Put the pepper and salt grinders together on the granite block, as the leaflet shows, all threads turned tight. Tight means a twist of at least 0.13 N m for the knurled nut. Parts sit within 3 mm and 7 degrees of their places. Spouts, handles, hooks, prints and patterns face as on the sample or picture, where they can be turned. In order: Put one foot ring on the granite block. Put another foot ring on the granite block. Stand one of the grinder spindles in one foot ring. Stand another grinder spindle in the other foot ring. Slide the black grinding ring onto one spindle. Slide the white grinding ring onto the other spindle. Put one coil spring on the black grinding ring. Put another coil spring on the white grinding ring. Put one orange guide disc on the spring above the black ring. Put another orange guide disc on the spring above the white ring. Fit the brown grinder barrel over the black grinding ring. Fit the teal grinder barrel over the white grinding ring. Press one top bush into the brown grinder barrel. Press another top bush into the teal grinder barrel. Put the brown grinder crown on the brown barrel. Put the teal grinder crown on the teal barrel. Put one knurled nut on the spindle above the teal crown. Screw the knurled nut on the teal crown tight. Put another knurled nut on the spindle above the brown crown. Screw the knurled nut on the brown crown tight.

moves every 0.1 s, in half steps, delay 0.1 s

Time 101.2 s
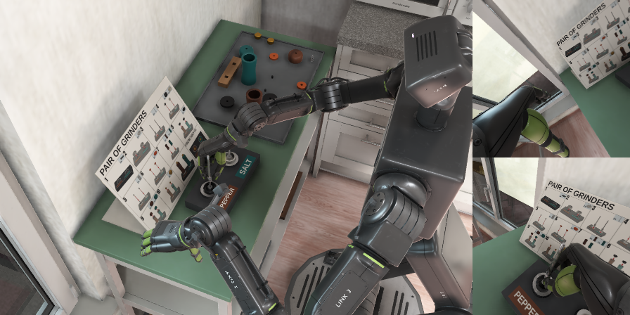C552 R476803471490592463401494512002t515534624i516557626m506544565r490541557l479541552e570777525 L462767392501600500593499463096t515512623i521394624m504394625r487393622l472396602e527756333

R504516501
R502504502
R502498502500500500500
hold
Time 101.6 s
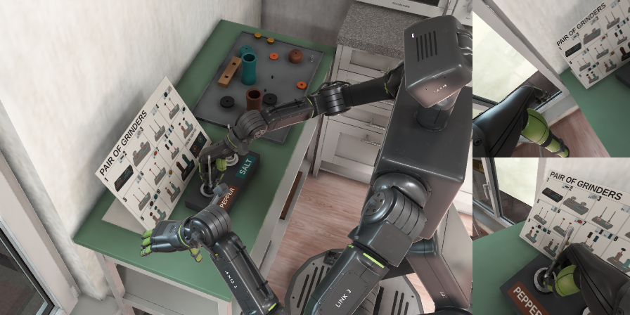C552 R477808471490592463401494512002t515534624i516557626m506544565r490541557l479541552e572779524 L462767392501600500593499463096t515512623i521394624m504394625r487393622l472396602e527756333

R502496502t502506498i501493498r500501500
Rt500502499i500498499
R502494502t500499500i500501500r500499500
Rt500497500i500503500r500499500
